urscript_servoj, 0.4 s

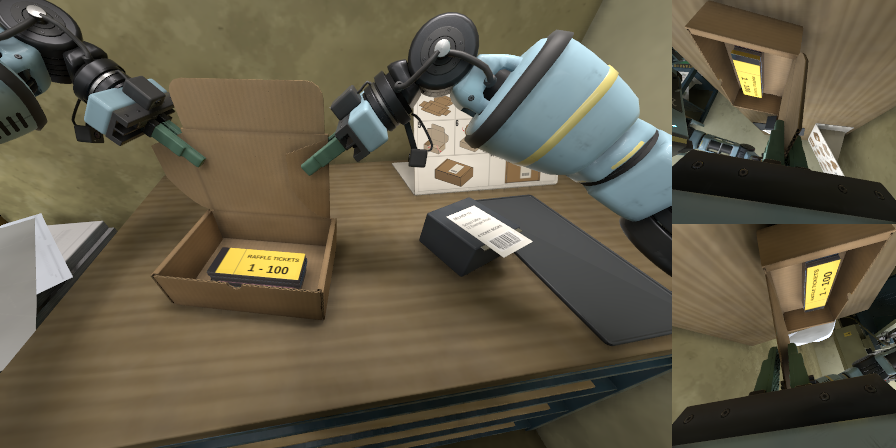R joints 129 24 -71 83 -69 65 -24, 587 30 184, 9 76 -65, -99 12 1, 13. L joints 139 41 -87 62 -43 91 -69, 613 217 185, -9 -70 -71, 99 -13 0, 3. Torso joints 282. Base. Head -1 40. Camera 236 -1 352, 77 -1 -64, -2 -100 0
servoj([2.2446, 0.4171, -1.2347, 1.4482, -1.2109, 1.1346, -0.4112]) # right
rq_move(225) # right
servoj([2.4244, 0.7111, -1.5105, 1.0831, -0.7529, 1.5942, -1.1989]) # left
rq_move(249) # left
set_torso([0.282])
set_base([0.000, 0.000, 0.0000])
set_head([-0.0174, 0.6953])

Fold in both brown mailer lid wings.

servoj([2.2520, 0.4124, -1.2356, 1.4456, -1.2157, 1.1334, -0.3976]) # right
rq_move(255) # right
servoj([2.4279, 0.7177, -1.4866, 1.0205, -0.7250, 1.6427, -1.2269]) # left
rq_move(219) # left
set_base([0.000, 0.000, -0.0002])
set_head([-0.0177, 0.6933])
